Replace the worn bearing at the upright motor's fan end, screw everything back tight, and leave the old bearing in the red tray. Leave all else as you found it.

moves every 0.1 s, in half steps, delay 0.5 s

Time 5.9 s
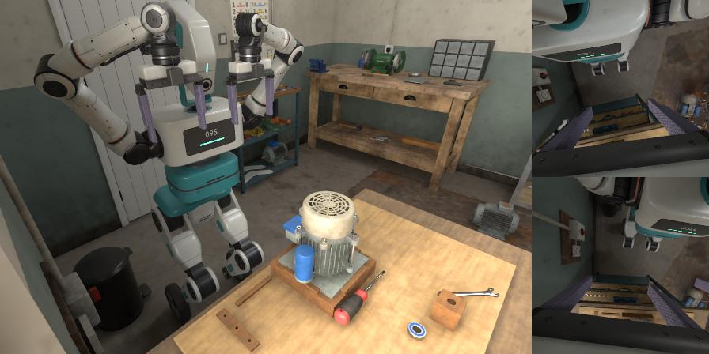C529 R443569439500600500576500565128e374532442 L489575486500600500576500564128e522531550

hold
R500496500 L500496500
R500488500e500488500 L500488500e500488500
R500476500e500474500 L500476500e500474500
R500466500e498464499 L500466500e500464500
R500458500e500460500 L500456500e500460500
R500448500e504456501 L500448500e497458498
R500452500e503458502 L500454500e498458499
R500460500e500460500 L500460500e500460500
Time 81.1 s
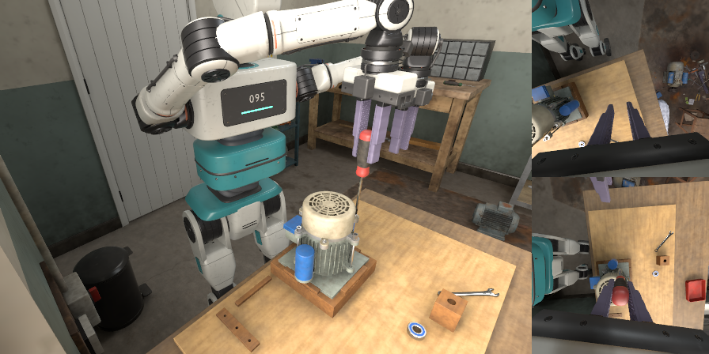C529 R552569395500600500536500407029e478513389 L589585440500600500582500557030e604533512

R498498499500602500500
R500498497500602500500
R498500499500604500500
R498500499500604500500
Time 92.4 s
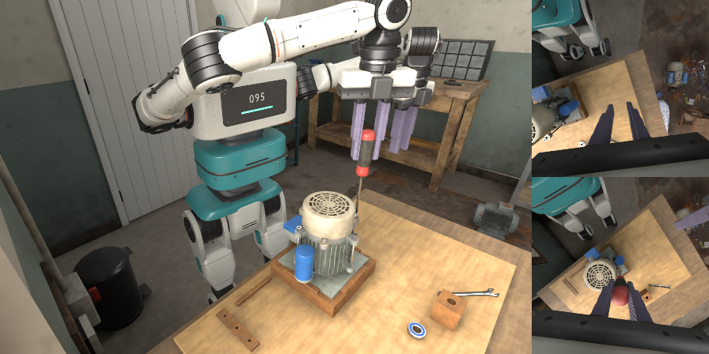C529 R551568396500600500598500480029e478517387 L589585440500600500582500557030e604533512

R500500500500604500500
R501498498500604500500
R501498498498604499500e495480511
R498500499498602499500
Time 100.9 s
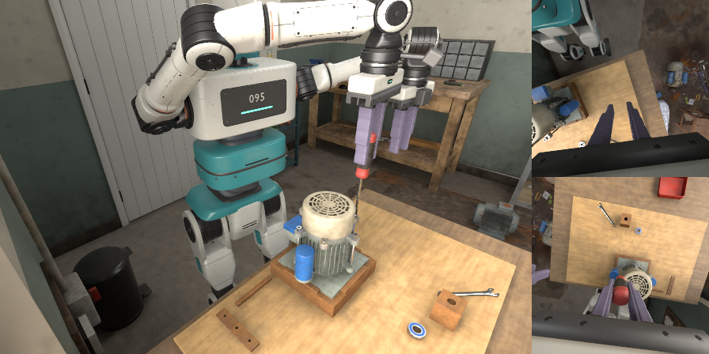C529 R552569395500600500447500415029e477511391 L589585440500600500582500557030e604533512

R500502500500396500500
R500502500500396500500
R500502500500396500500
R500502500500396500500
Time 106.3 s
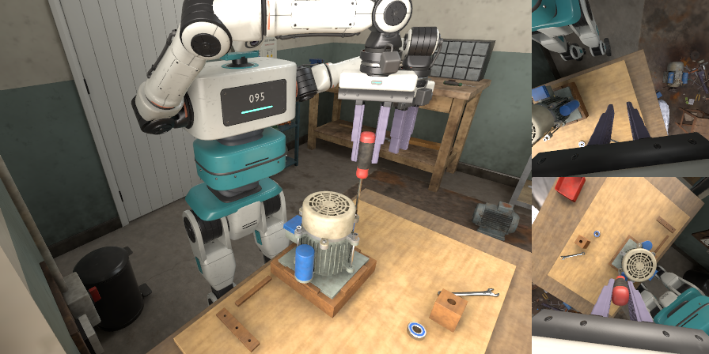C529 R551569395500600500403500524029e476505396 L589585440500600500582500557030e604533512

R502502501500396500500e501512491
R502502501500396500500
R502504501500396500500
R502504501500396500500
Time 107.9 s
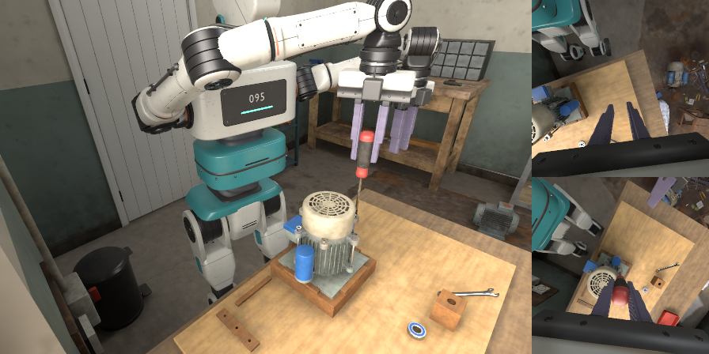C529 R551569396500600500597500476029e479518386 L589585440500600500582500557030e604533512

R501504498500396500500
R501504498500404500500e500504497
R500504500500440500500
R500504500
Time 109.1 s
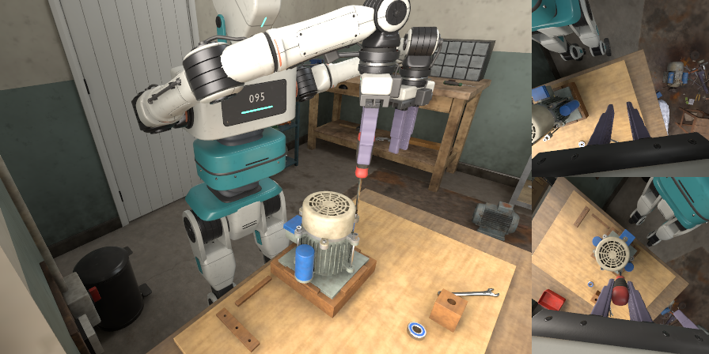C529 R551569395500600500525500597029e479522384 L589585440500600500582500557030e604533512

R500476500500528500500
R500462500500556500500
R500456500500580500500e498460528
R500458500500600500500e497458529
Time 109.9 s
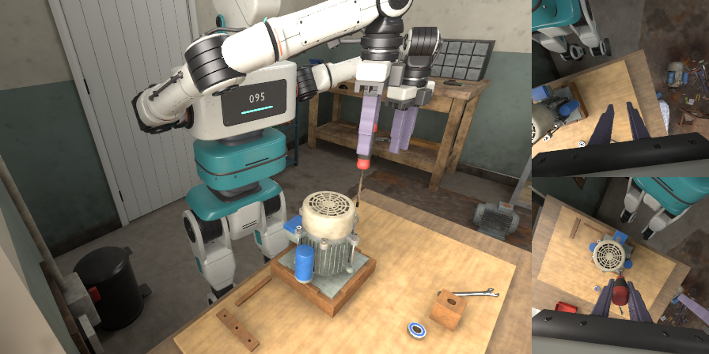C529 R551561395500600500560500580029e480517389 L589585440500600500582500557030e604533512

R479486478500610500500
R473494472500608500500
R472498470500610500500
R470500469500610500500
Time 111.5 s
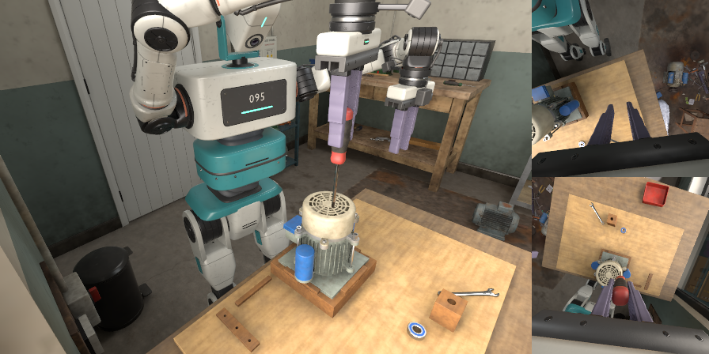C529 R532552376500600500424501435029e459500387 L589585440500600500582500557030e604533512

R500542500500610500500
R500540500500604500500e499500502
R500534500500578500500e498508489
R500528500500548500500e500508490
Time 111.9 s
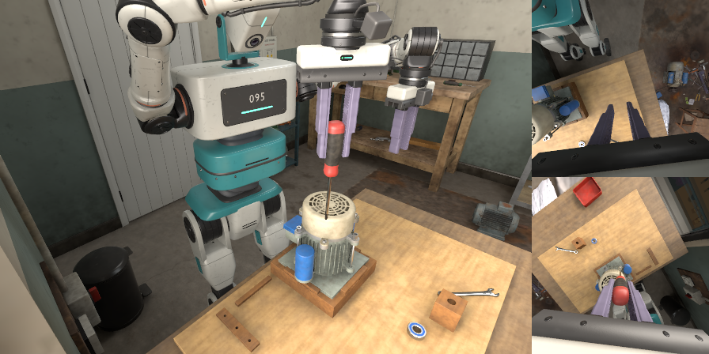C529 R529558373500600500401500513029e456498388 L589585440500600500582500557030e604533512

R500520500500522500500
R500516500500506500500
R500510500
R500504500500494500500
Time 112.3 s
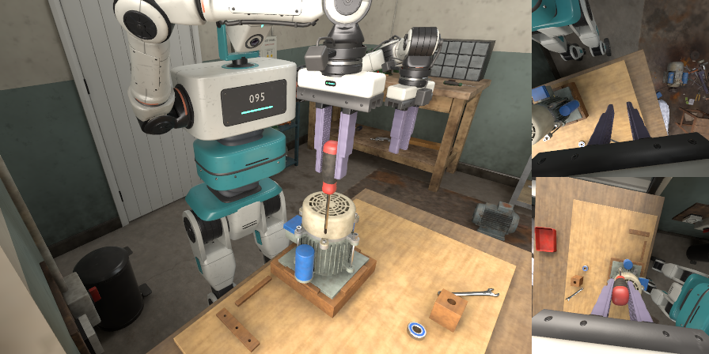C529 R529567373500600500436500577029e456498388 L589585440500600500582500557030e604533512

R501502498500456500500
R501502498500418500500
R501502498500402500500
R503504500500396500500
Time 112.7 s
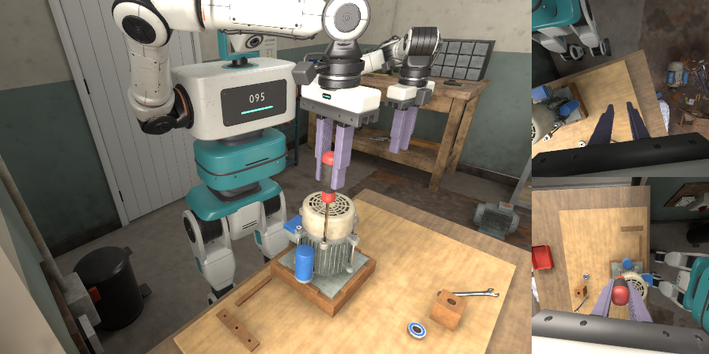C529 R529570373500600500444500583029e456498387 L589585440500600500582500557030e604533512

R503504500500396500500
R503504500500398500500
R501504498501398498500e497518483
R501504498501396498500
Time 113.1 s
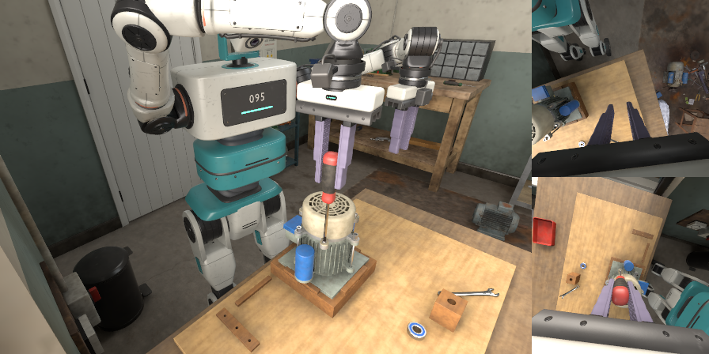C529 R530570373500600500411500545029e455502384 L589585440500600500582500557030e604533512

R502504501500396500500e500512490
R502504501500396500500
R502504501500396500500
R500504500500404500500
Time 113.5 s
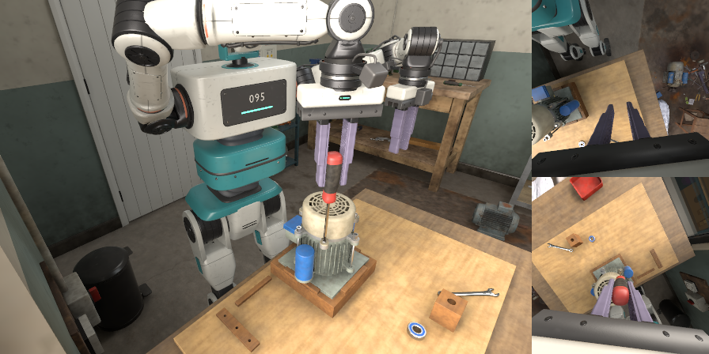C529 R530570373500600500405500469029e455506380 L589585440500600500582500557030e604533512

R501504498500440500500
hold
R501504498500496500500
hold
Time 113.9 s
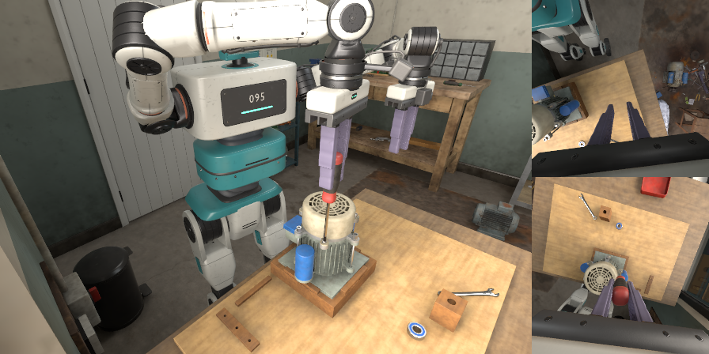C529 R530570374500600500455499411029e455510377 L589585440500600500582500557030e604533512

R500504500500492500500
R500504500500452500500e498504496
R500504500500410500500
R499504502500390500500
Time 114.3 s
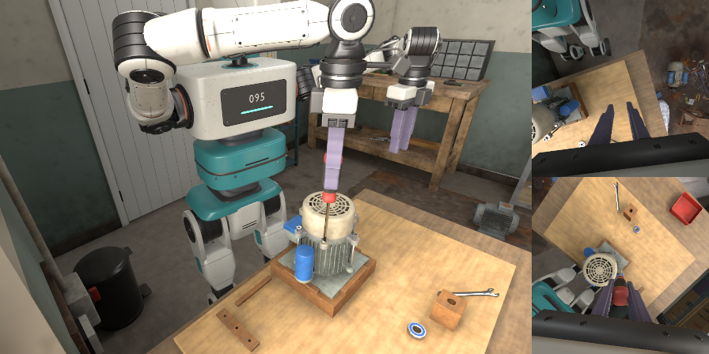C529 R530570374500600500479500402029e456511376 L589585440500600500582500557030e604533512

R499504502500386500500
R500504500500388500500
R500504500502388501500e503516492
R498504499502386501500
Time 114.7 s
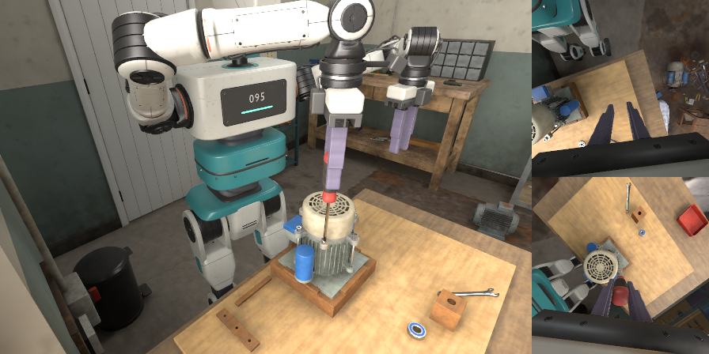C529 R530570374500600500514500401029e456512375 L589585440500600500582500557030e604533512

R498504499500386500500
R498504499500386500500
R498504499500386500500
R498504499500386500500e500514493
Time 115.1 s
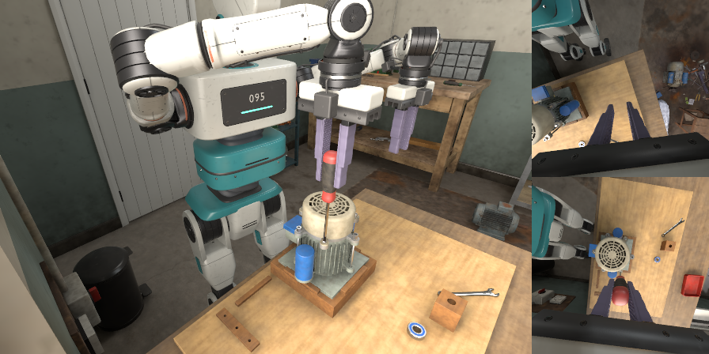C529 R530570374500600500584500446029e456517373 L589585440500600500582500557030e604533512

R500504497500388500500
R500504497500388500500
R501504498500394500500
R501504498500434500500
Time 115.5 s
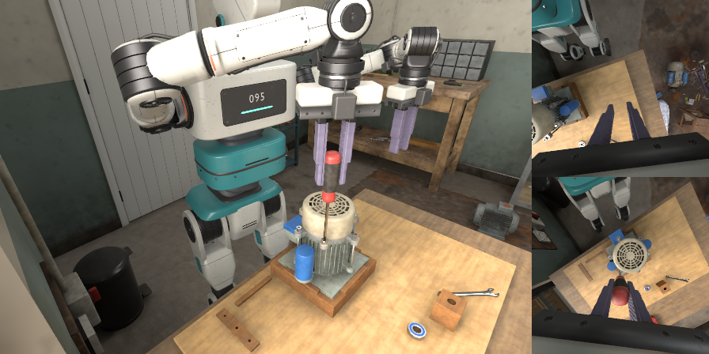C529 R529570374500600500596500529029e457521371 L589585440500600500582500557030e604533512

R501504498500476500500
hold
R500504500
R500502500
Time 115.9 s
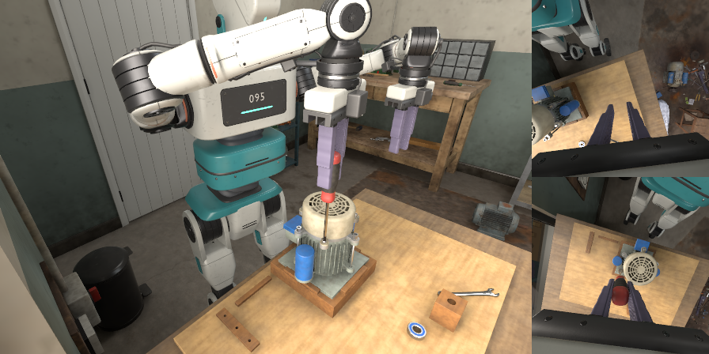C529 R529570374500600500544500590029e457524369 L589585440500600500582500557030e604533512

R501496498
R501492498500506500500
R502490501500544500500e497480508
R500494503500584500500e491464513
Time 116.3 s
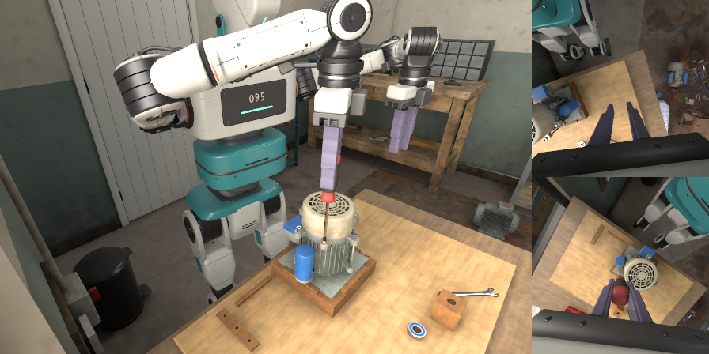C529 R529570374500600500534500594029e457524369 L589585440500600500582500557030e604533512

R502498501500600500500
R500500500500602500500
R500500500501602498500e494480508
R502500501501604498500
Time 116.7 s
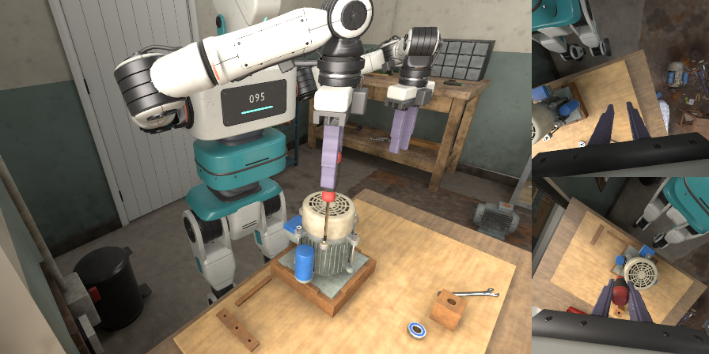C529 R529569374500600500547500588029e457522370 L589585440500600500582500557030e604533512

R502498501500604500500
R502498501500602500500
R501498498500602500500
R500500500500604500500e498478513
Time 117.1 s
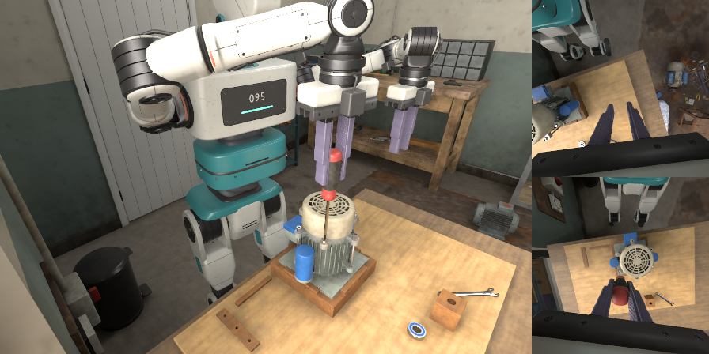C529 R530569374500600500595500530029e456517372 L589585440500600500582500557030e604533512

R503500500500604500500
R502500501500602500500
R501500498500602500500
R500500497500604500500e497478515
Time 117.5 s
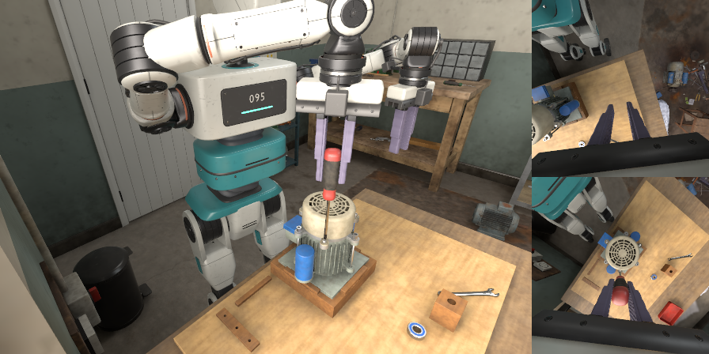C529 R530569374500600500588500453029e456514374 L589585440500600500582500557030e604533512

R501498498498604499500
R500498500498604499500
R500500500500604500500
R498500499500602500500
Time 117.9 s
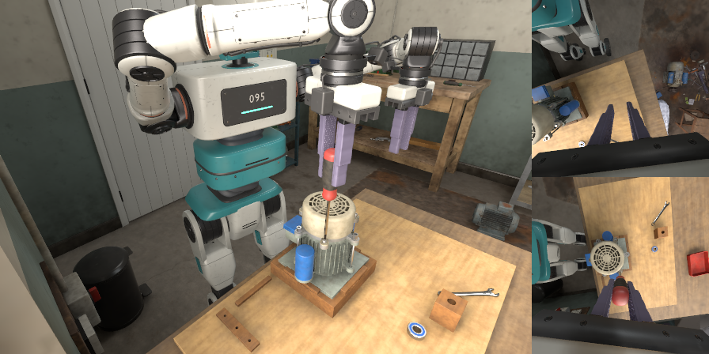C529 R530569374500600500528500404029e456510377 L589585440500600500582500557030e604533512

R500500497500602500500
R498498499500604500500
R498498499500604500500
R498498499500602500500
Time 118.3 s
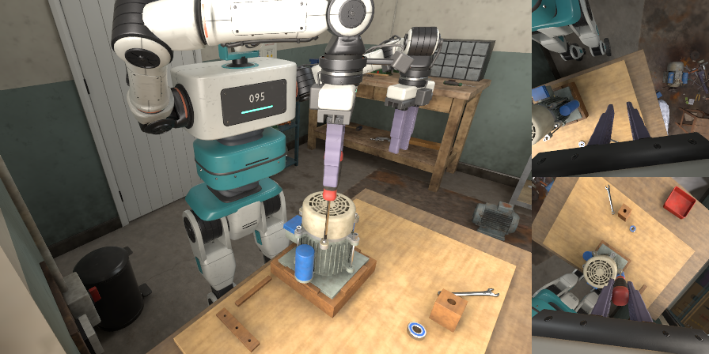C529 R530569374500600500451500413029e455505380 L589585440500600500582500557030e604533512

R500500500500602500500
R500500500500596500500
R497506500500560500500
R498510499500520500500
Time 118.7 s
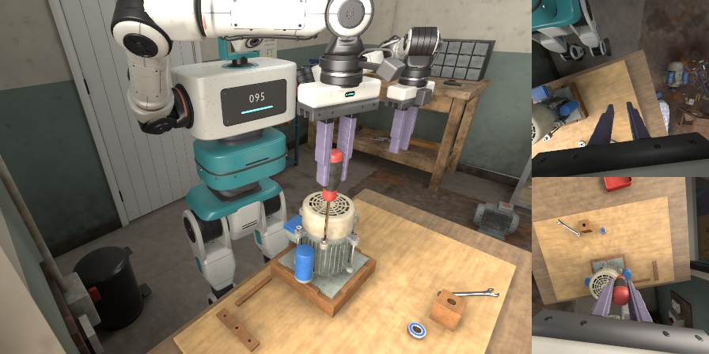C529 R530569373500600500403500474029e455501384 L589585440500600500582500557030e604533512

R500508500
R500504500500492500500
R502502501500456500500
R502502501500416500500e496514485
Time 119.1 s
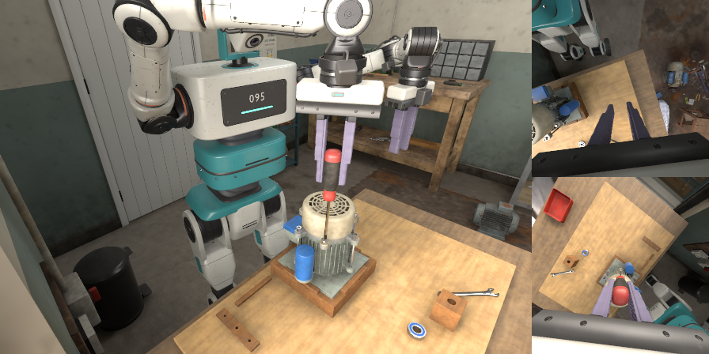C529 R530569373500600500407500537029e456498387 L589585440500600500582500557030e604533512

R503502500500400500500
R501502498500396500500
R500502500501394498500
R500502500501396498500
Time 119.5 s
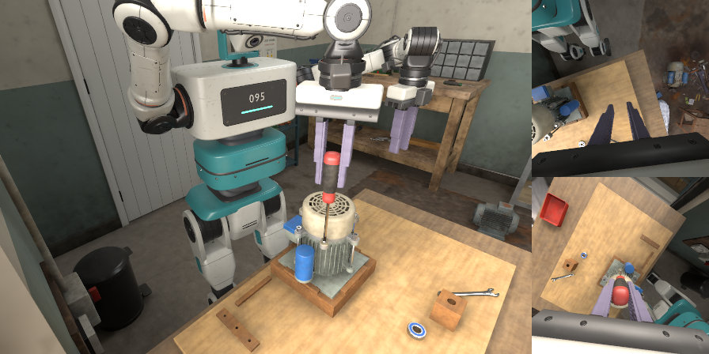C529 R530570373500600500403500525029e456499386 L589585440500600500582500557030e604533512

R502502501500396500500e499518484
R502502501500396500500
R502502501500396500500e500512490
R500502500500396500500
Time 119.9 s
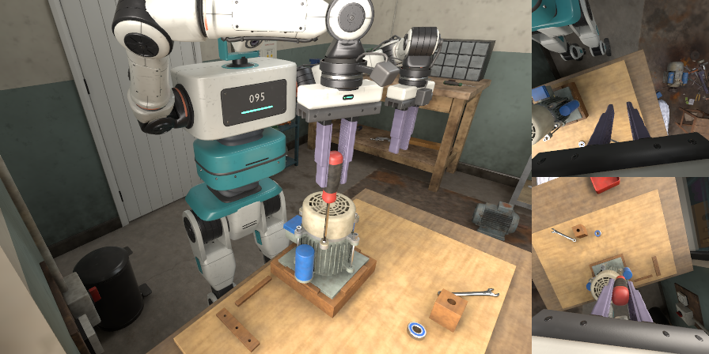C529 R530570373500600500414500450029e455504382 L589585440500600500582500557030e604533512

R500502500500396500500
R500502500500396500500e500518486
R500502500500396500500
R500504500500396500500
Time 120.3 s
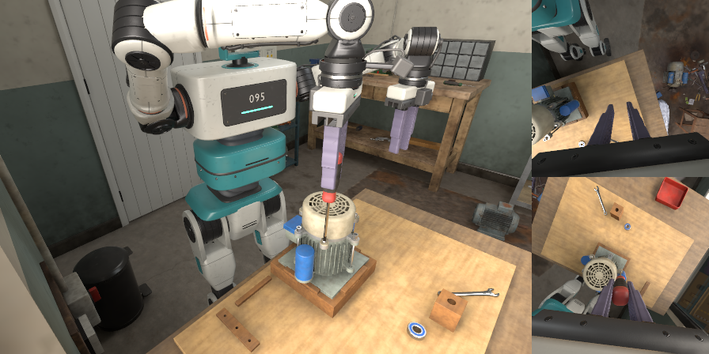C529 R530570374500600500475500403029e455507379 L589585440500600500582500557030e604533512

R498504499500396500500
R498502499500396500500e498516489
R498504499500398500500
R498504499500398500500
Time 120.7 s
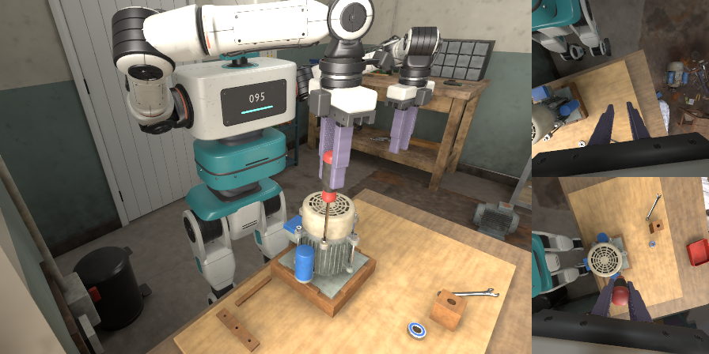C529 R530570374500600500552500415029e455511376 L589585440500600500582500557030e604533512

R498504499500396500500
R500504497500396500500e502514494
R500504497500396500500
R501504498500396500500
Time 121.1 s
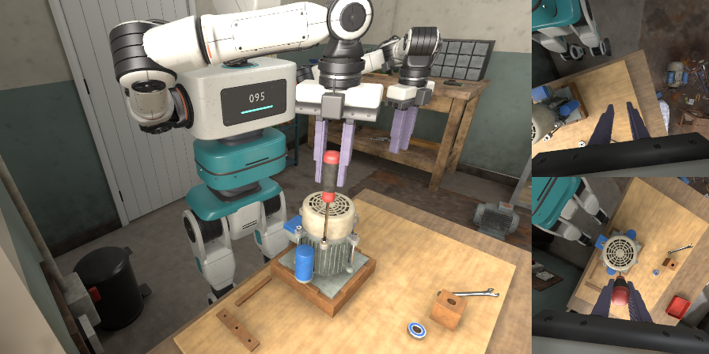C529 R530570374500600500597500477029e455515373 L589585440500600500582500557030e604533512

R501504498500398500500
R501504498500404500500
R501504498500440500500
R500504500500480500500
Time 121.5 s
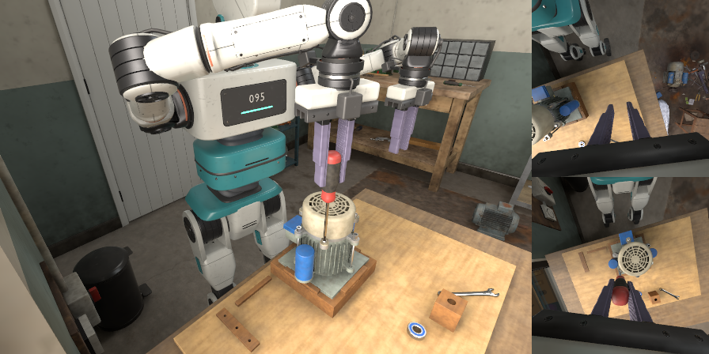C529 R529570374500600500584500554029e456519371 L589585440500600500582500557030e604533512

hold
hold
R501496498
R500492500500508500500
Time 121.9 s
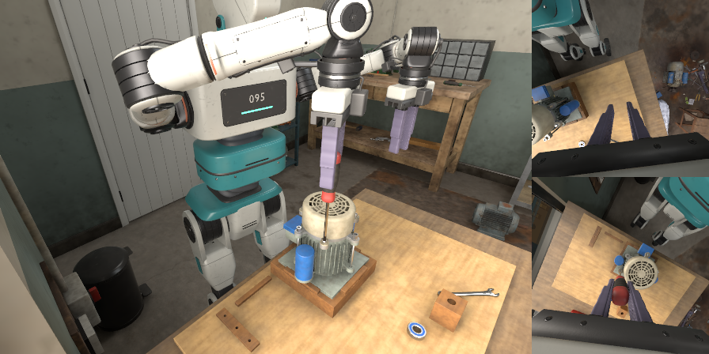C529 R529570374500600500535500594029e457522370 L589585440500600500582500557030e604533512

R500490500500544500500e495484507
R500494500500584500500e494480508
R500498503500602500500
R502500501500604500500
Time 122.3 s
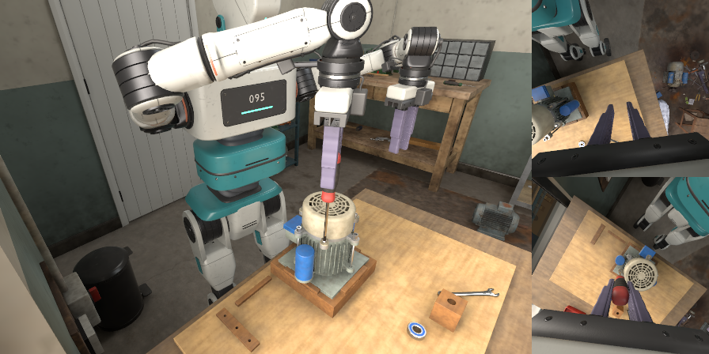C529 R529570374500600500533500594029e457522370 L589585440500600500582500557030e604533512

R502500501500602500500
R502498501501602498500
R502498501500604497500e493478510
R500500500500604500500
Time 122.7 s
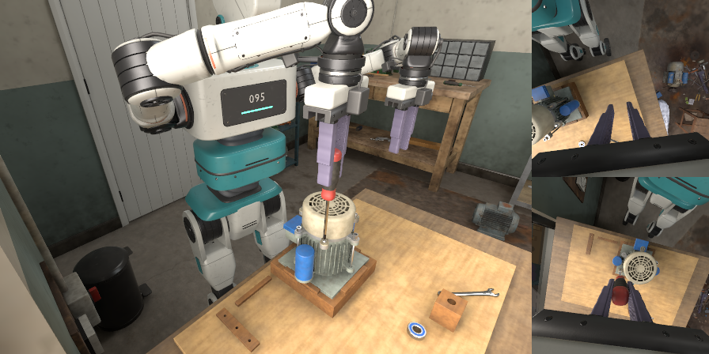C529 R529568374500600500577500564029e457519372 L589585440500600500582500557030e604533512

R502500501500602500500
R503500500500602500500
R501498498500604500500e498478513
R501498498500604500500
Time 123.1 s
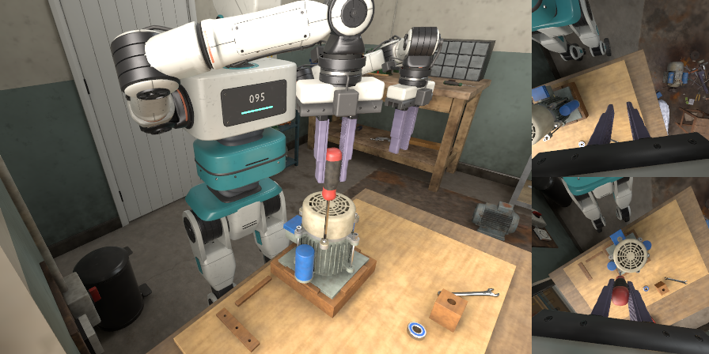C529 R530569374500600500600500490029e456515373 L589585440500600500582500557030e604533512

R501498498500604500500
R500500500500604500500
R501500498498602499500
R500500500500602500500e497476518
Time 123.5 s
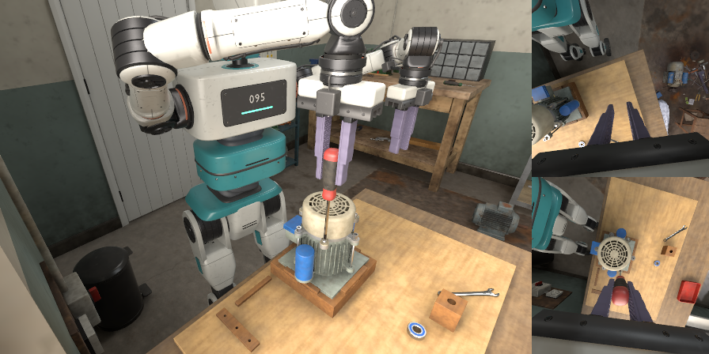C529 R530569374500600500563500422029e456511376 L589585440500600500582500557030e604533512

R498500499500604500500
R500498497500604500500
R500500497500602500500
R498498499500602500500
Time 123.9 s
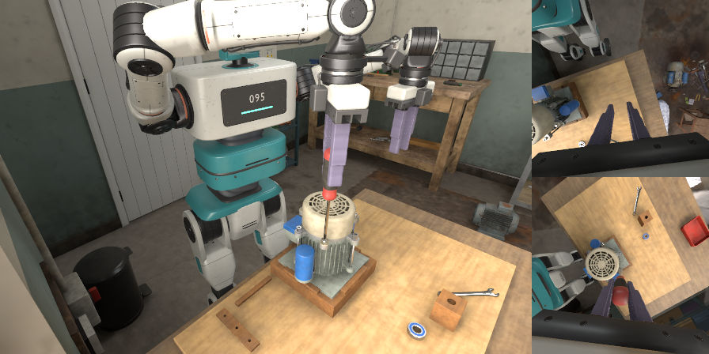C529 R530569374500600500489500401029e455508378 L589585440500600500582500557030e604533512

R499500502500604500500e502476526
R500500500500604500500
R498498499500602500500
R498500499500596500500e501492508
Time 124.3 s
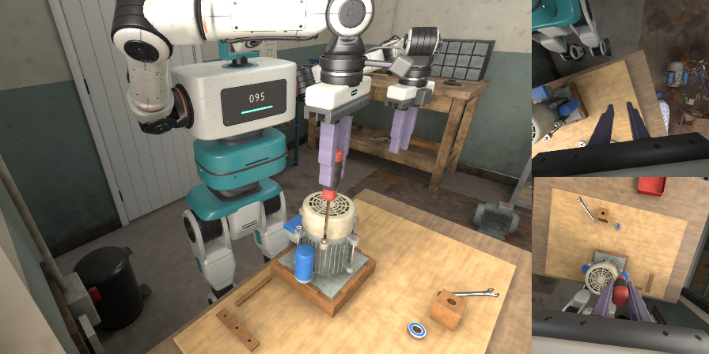C529 R530569373500600500421500438029e455503382 L589585440500600500582500557030e604533512

R500506500500560500500
R500512500
hold
R500504500500492500500
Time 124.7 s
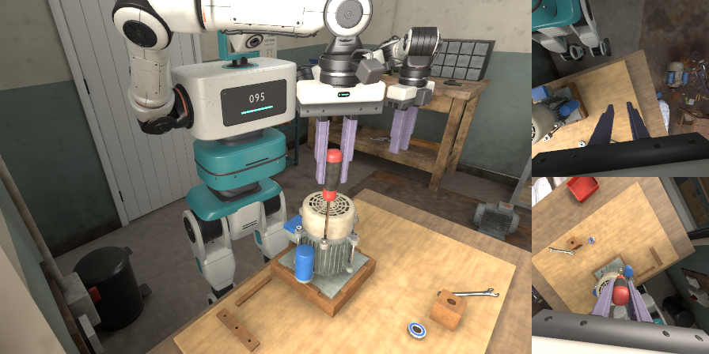C529 R530568373500600500401500513029e456498387 L589585440500600500582500557030e604533512

R500502500500456500500
R503502500500418500500
R503502500500400500500
R503502500500396500500
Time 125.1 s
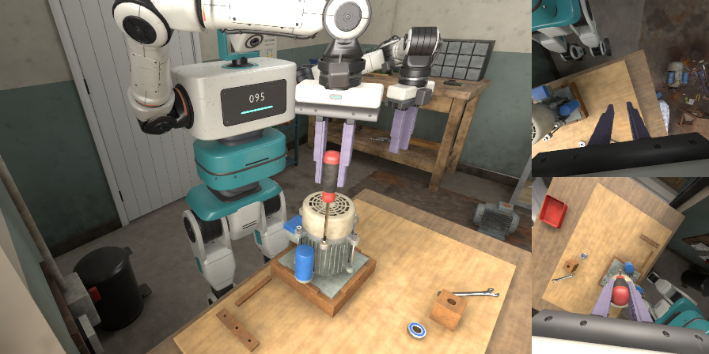C529 R530570373500600500408500539029e456499387 L589585440500600500582500557030e604533512

R500502500501394498500
R500502500501394498500
R502502501500396500500
R502502501500396500500e500512490
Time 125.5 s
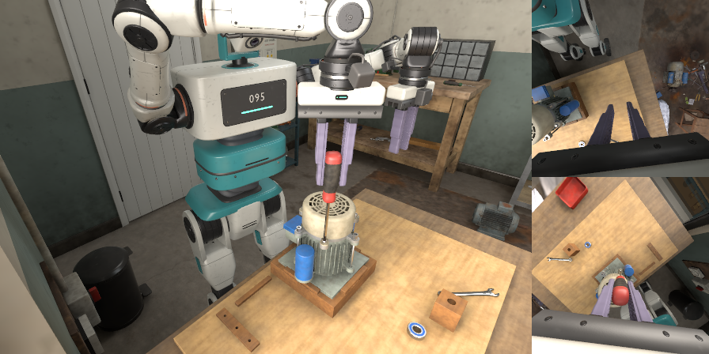C529 R530570373499600500401499488029e456502384 L589585440500600500582500557030e604533512

R500502500500396500500
R500502500500396500500e498514489
R500502500500396500500
R500502500500398500500
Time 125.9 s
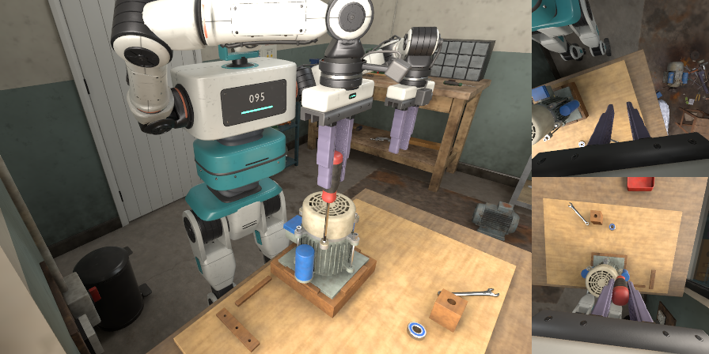C529 R530570374500600500440500420029e455507379 L589585440500600500582500557030e604533512

R500502500500398500500
R500504500500396500500e501516488
R500502500500396500500
R500502500500396500500
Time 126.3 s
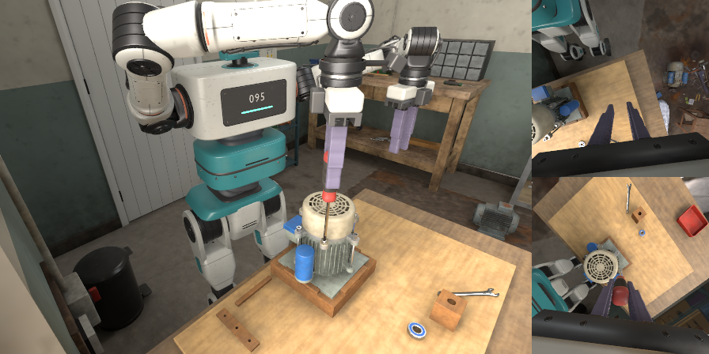C529 R530570374500600500515500401029e455510377 L589585440500600500582500557030e604533512

R498504499500396500500
R498504499500396500500
R498504499500398500500e500514493
R498504499500398500500
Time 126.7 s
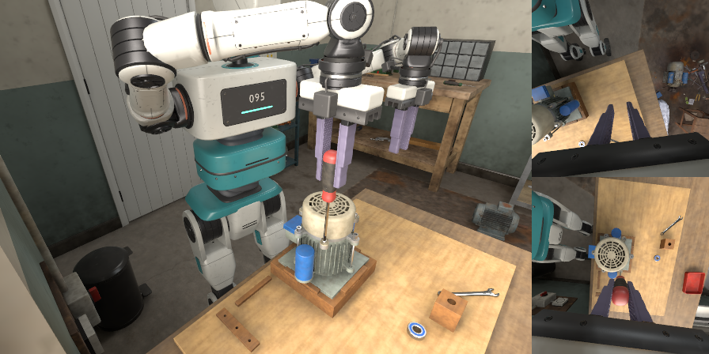C529 R530570374500600500581500441029e456514374 L589585440500600500582500557030e604533512

R500504497500396500500
R500504497500396500500
R500504497500398500500
R501504498500404500500e502510497
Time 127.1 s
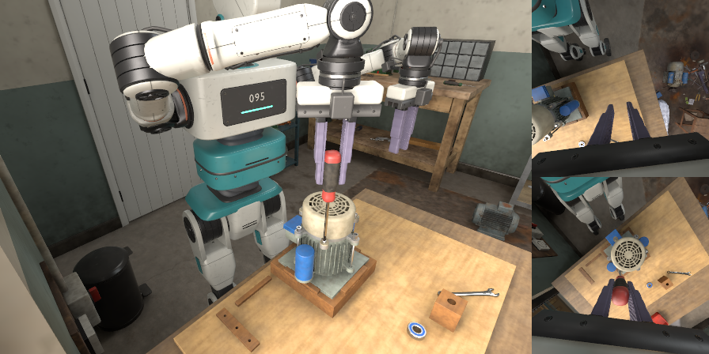C529 R530570374500600500599500517029e456518372 L589585440500600500582500557030e604533512

R501504498500440500500
R500504500500480500500
hold
R500504500500500500500
